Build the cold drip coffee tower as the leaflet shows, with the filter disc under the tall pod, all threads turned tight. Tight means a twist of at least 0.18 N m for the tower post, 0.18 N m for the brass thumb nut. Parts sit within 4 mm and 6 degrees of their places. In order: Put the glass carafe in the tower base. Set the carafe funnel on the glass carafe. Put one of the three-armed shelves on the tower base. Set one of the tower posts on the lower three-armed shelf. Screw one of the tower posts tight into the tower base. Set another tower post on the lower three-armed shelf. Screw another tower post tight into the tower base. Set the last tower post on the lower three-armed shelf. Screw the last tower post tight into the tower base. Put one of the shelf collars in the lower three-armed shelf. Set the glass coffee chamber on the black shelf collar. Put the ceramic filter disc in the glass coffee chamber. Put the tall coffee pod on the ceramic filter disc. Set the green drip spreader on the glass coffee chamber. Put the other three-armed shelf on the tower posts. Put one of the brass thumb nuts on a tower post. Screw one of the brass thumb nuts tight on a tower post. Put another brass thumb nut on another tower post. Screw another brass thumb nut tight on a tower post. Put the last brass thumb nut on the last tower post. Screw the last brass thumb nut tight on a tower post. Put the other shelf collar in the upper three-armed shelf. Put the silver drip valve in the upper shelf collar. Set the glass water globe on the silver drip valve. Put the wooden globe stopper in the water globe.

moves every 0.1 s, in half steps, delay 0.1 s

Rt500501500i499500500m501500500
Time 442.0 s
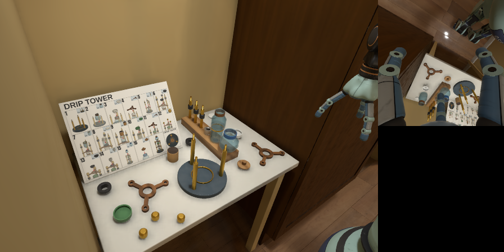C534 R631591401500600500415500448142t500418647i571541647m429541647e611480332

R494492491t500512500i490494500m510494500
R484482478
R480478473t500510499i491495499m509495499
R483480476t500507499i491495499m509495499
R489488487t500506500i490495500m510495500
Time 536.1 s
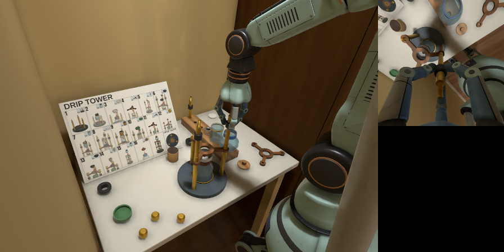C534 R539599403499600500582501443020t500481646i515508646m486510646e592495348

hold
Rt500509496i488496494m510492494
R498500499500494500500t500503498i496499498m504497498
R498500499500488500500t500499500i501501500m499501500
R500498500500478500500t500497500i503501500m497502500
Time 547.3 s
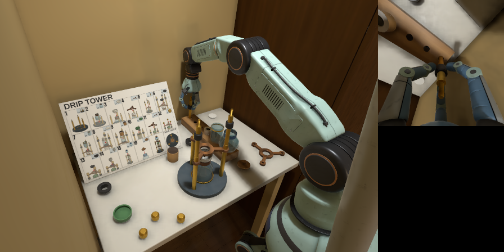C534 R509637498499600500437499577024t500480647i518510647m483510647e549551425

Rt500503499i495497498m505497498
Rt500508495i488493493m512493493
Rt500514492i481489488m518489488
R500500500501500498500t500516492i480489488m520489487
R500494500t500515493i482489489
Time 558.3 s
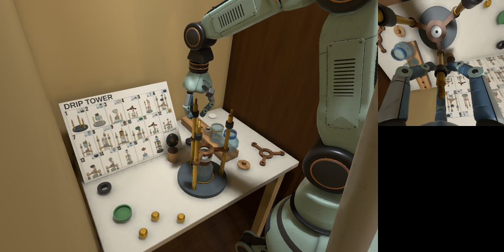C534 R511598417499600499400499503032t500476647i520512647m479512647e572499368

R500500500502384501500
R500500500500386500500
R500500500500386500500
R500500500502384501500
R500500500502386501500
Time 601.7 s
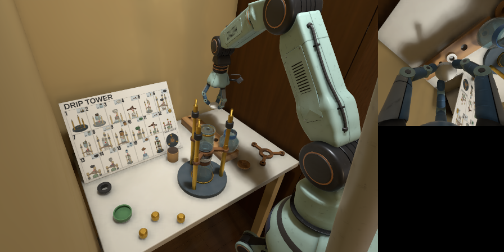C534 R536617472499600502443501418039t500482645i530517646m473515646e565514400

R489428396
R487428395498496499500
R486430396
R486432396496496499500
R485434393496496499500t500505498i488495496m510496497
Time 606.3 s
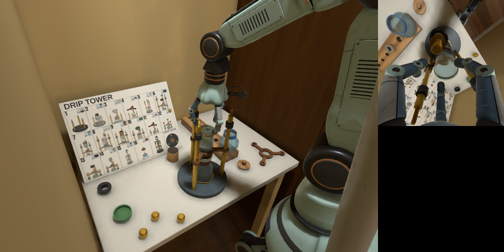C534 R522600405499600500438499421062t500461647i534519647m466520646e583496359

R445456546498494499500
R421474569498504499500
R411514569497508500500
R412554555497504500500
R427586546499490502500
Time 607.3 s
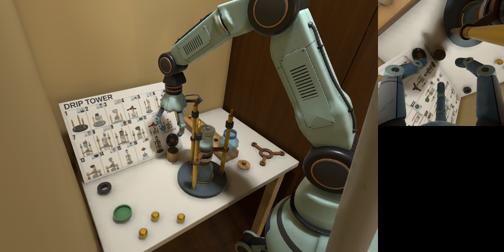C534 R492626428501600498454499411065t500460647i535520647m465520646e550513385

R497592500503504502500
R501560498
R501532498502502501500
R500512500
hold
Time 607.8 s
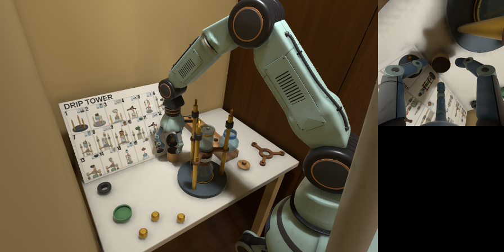C534 R491644428500600500452500412065t500460647i535520647m465520646e541522391

hold
hold
R500516500t500505500i496498500m504498500
R501532498
R500534500t500505500i496498500
R500524500t500505500i496498500m504498500
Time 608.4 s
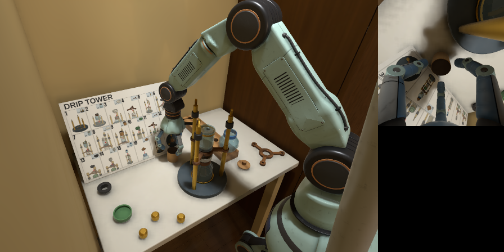C534 R491647428500600500452500412059t500463647i533519647m467519646e540523392

R500510500t500505500i496498500m504498500
Rt500505500i496498500m504498500
Rt500505500i496498500m503498500
Rt500505500i496498500m503498500
Rt500505500i496498500m503498500
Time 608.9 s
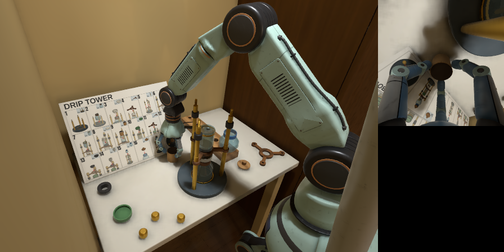C534 R491651428500600500452500412046t500471647i528516647m473516646e539525393

Rt500501500i499499500m501499500
Rt500505498i494496498m506496498
R500502500t500509496i488493495m511493496
Rt500512495i486491494m514492494
Rm513492495
R500496500t500510496
R500472500500496500500
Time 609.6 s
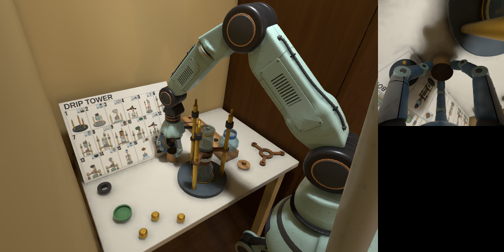C534 R491651428499600500452500412041t500474646i526515646m474515646e539525393

R500442497500492500500
R499412492500482500500
R497396483500470500500
R499390474500466500500
R502390470498468499500
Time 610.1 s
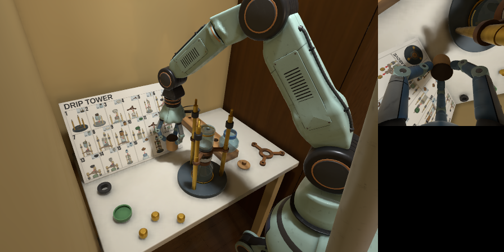C534 R491630426499600500468500405041t500474646i526515646m474515646e546516386

R510394463498472499500
R514398456500476500500
R522400449500480500500
R528404447498486499500
R536408442
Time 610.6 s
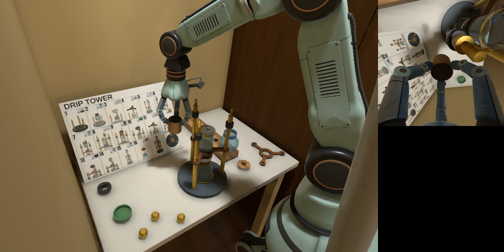C534 R495601414498600501491501400041t500474646i526515646m474515646e561504373

R546416442498504499500
R563434449498522499500
R577456464498540499500
R585490485498552499500
R580520501500552497500
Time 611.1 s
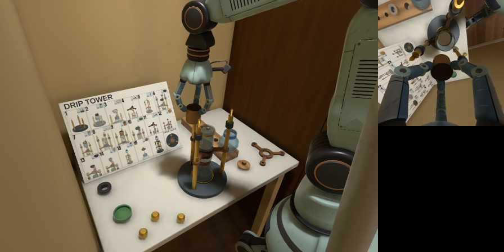C534 R511583401498600501472500404041t500474646i526515646m474515646e582496360

R551532507500536497500
R519532504498516499500
R504522501498506499500
hold
R500500500
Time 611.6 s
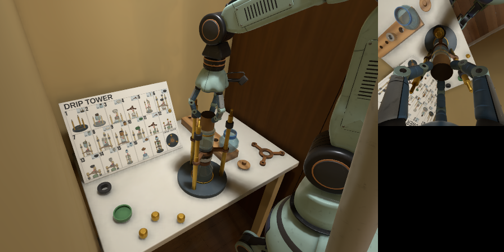C534 R521590402499600500451499413041t500474646i526515646m474515646e587495356

hold
hold
R502502501
R502504501
R502506501
R502508501i486493495m513493495
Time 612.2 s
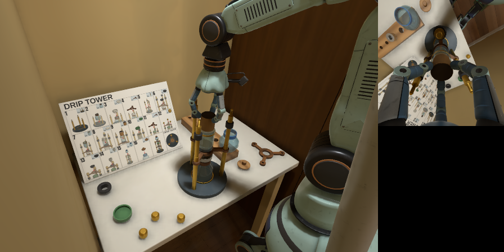C534 R521591402499600500451499413041t500474646i526515646m474515646e587495356

R500510500
R500510500
R500510500
R500512500
R500512500
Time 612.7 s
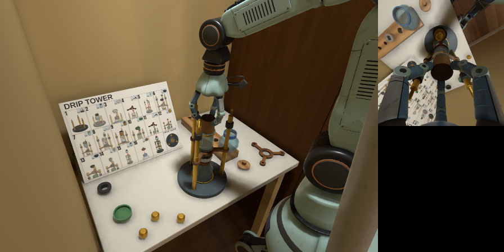C534 R521594402499600500451499413041t500474646i525515646m474515646e586495356

R500510500
R500510500
R500510500
R500510500
R500510500
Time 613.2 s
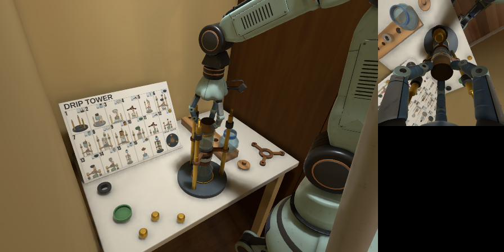C534 R521597402499600500451499413041t500474646i525515646m474515646e585496357

R500510500
R500512500
R500512500
R500510500
R500510500
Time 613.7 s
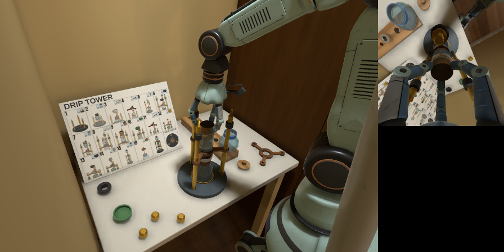C534 R521600402499600500451499413041t500474646i525515646m474515646e584496358

R500510500
R500508500
hold
R500500500
hold
R500500500
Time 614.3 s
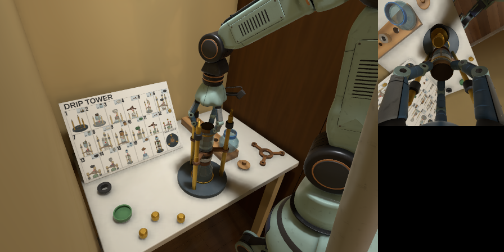C534 R521601402499600500451499413041t500474646i525515646m474515646e583496359

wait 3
Rt500505498i492496497m508497497
Rt500501500i499500500m501500500
Rt500498500i502501500m498501500
R500496497t500496500i503502500m497502500
R495480487501496498500t500489500i508504500m492504500
R485468470501490498500t500482500i514508500m486508500
R463478442502480497500t500486500i511506500m490506501
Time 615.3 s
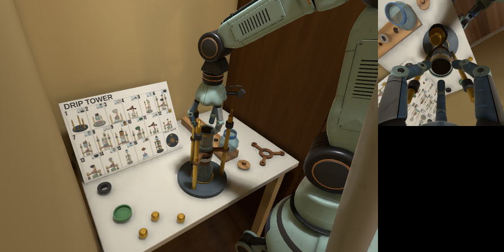C534 R521599401500600500452500412051t500468646i529517646m471517646e584496358

R439500420502472497500
R418520419501478498500i502501500
R404534429501488498500m499500500
R400550441500504500500
R400562448499516502500
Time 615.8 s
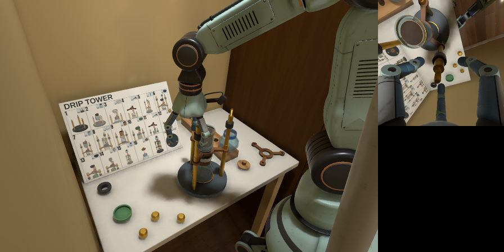C534 R503600383502600503469504405076t500454646i540523647m461523647e576497362

R405570454499518502500
R408578456498516503500
R411584459497514505500
R414586463497512505500
R417588465498510503500
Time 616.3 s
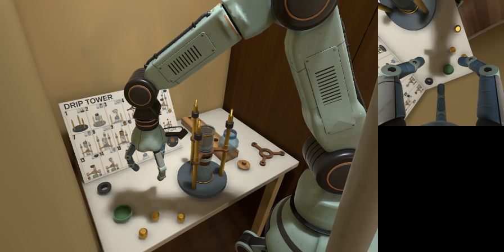C534 R475622368502600502455502411076t500454646i540523647m460523647e542511364

R422592469498508503500
R429598472498506506500
R440598477
R465578487498502503500
R488554496499502502500
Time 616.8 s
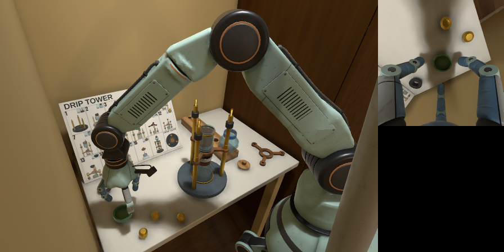C534 R457645361501600500450501413076t500454646i540523647m460523647e524527362

R499528502
R500508503
hold
hold
hold
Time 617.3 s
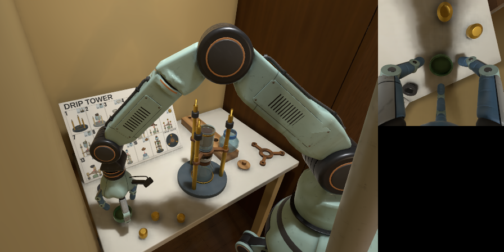C534 R456652360500600500449500414076t500454646i540523647m460523647e520531362

R497518500t500505500i496497500m504497500
R497534500
R497534500t500505500i496497500m504497500
R500524500t500505500i496498500m505498500
R500512500t500505500i495498500m505498500
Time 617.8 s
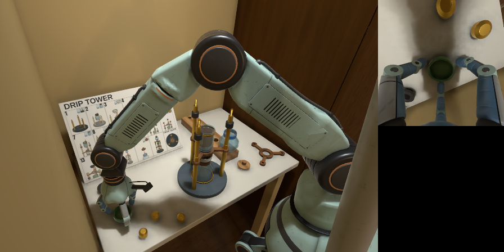C534 R455658360500600500449500414066t500459646i536521647m464520647e517535362

Rt500505500i495498500m505498500
Rt500505500i495497500m505497500
Rt500505500i496497500m504497500
Rt500500501i500499500m505497500
Rt500503499i496497499m504497499
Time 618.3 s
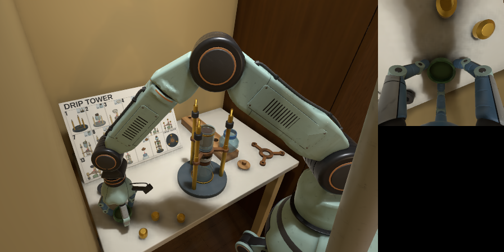C534 R455659360500600500449500414055t500466647i531518647m469518647e517535362

Rt500507498i490494497m509495497
Rt500512496i484492495m513492495
Rm514492495
R500500500499500502500
R502494501i486492495
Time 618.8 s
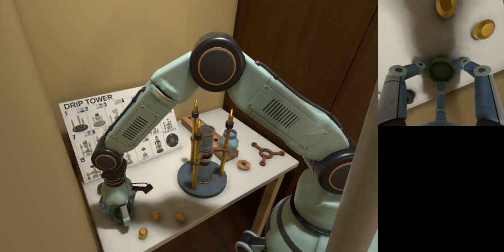C534 R455659360500600500449500414052t500466646i530518647m471517647e517535362

R505470503
R509442509500502500500
R524420522500504500500
R538406537500504500500
R547404544501506498500
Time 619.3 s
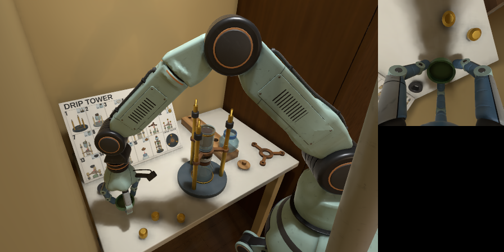C534 R459645364499600500448499415052t500466646i530517646m471517647e523527363

R551404549501506498500
R554408551500506500500
R558408554498506499500
R558410554500506497500
R556414552501506498500
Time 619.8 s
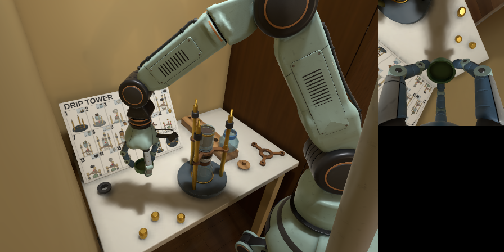C534 R474619378498600499443498418052t500466646i530517646m471517647e544510367

R558414554501506498500
R562412554500508497500
R562414554500506497500
R562418554501504498500
R569422554
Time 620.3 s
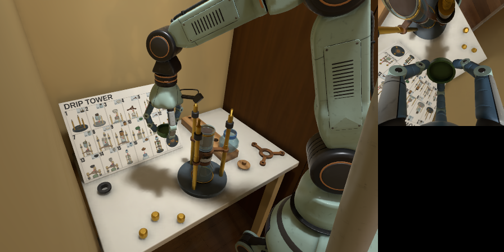C534 R490596392498600499438499421052t500466646i530517646m471517647e565501366

R579434551
R591464541501492498500
R595498526501484498500
R586538510500480497500
R570566498500480497500
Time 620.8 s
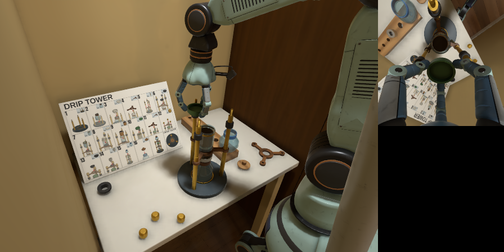C534 R513586403498600500444499417052t500466646i530517646m471517647e582496359

R540564496501486498500
R514544498
R503522500
hold
hold
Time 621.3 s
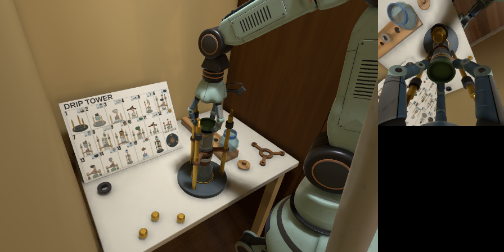C534 R521599402499600500451499413052t500466646i530517646m471517647e584496358

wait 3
R500504500
R500506500
R500508500
R500510500
R500510500
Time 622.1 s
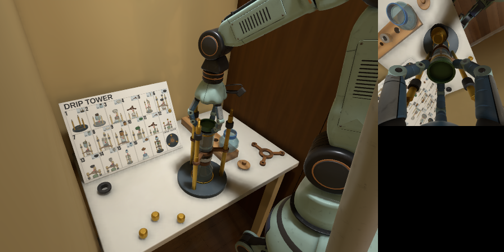C534 R521600402499600500451500413052t500466646i530517646m471517647e584496358

R500508500
R500508500
R500508500
hold
hold
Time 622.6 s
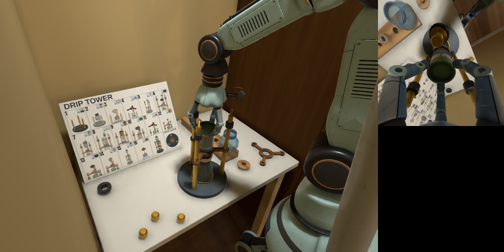C534 R521602402499600500451500413052t500467646i530517646m471517647e583496359

R500500500
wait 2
Ri487491496m514494495
Rt500509498i489492497m512495496
R500502500t500504499i495497499m505498499
Rt500499500i500501500m499500500
Rt500497500i502502500m497501500
Rt500495500i504502500m496502500
